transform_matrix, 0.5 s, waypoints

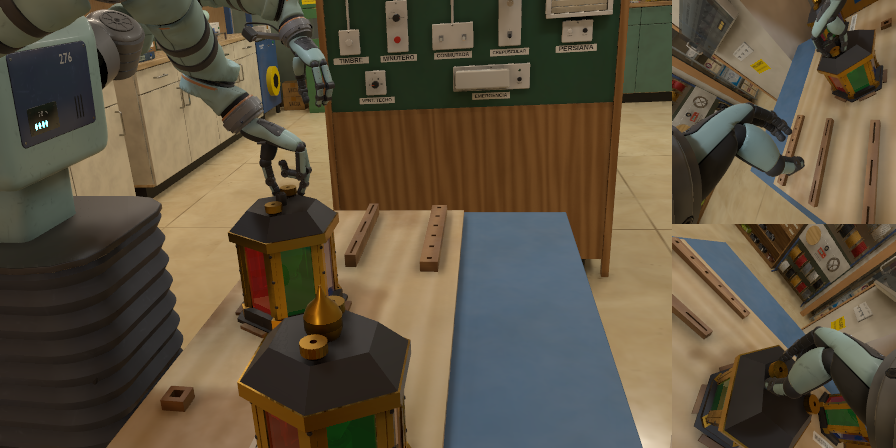R 426 41 201, 0 -1 -100, 100 0 0, 16, tips 14 19 104, 13 59 106, 5 38 58. L 405 313 289, 0 0 -100, -79 61 0, 34, tips 13 -16 104, 20 -62 105, 6 -62 105. Base. Camera 720 -859 491, -23 91 -35, 97 21 -8
right matrix: -0.001 1.000 -0.001 0.426 1.000 0.001 -0.007 0.041 -0.007 -0.001 -1.000 0.201; gripper: 0.016; thumb: 0.014 0.019 0.104; index: 0.013 0.059 0.106; middle: 0.005 0.038 0.058
left matrix: -0.614 -0.790 -0.001 0.405 -0.790 0.614 0.000 0.313 0.000 0.001 -1.000 0.289; gripper: 0.034; thumb: 0.013 -0.016 0.104; index: 0.020 -0.062 0.105; middle: 0.006 -0.062 0.105
base: 0.000 0.000 0.000

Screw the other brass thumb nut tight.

right gripper: 0.002; thumb: 0.001 0.030 0.105; index: 0.025 0.048 0.105
left matrix: -0.614 -0.790 -0.001 0.405 -0.790 0.614 0.001 0.312 0.000 0.001 -1.000 0.289; index: 0.020 -0.063 0.105
